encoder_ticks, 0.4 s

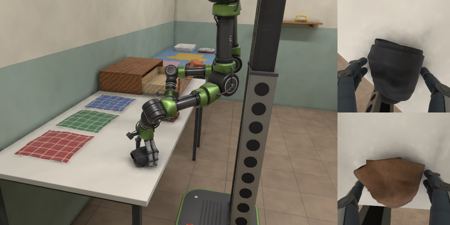R joints -7 -15 100 40 -87 85, 340 -116 26, 0 0 -100, 16 -99 0, 126, tips 0 -74 146, 12 72 147, -12 72 147. L joints 45 -13 97 40 -85 88, 337 380 26, 0 0 -100, 72 -69 -1, 114, tips 0 66 146, 12 -65 147, -12 -65 147. Torso joints 751. Base. Camera 30 1386 642, 19 -91 -37, -98 -22 3
1965,1873,3180,2505,1060,3011,126,0,-74,146,12,72,147,-12,72,147,2560,1904,3155,2501,1081,3044,114,0,66,146,12,-65,147,-12,-65,147,751,0,0,2048

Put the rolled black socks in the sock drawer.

1965,1876,3160,2505,1073,3000,126,0,-74,146,12,72,147,-12,72,147,2561,1907,3137,2502,1093,3034,114,0,66,146,12,-65,147,-12,-65,147,751,0,0,2048
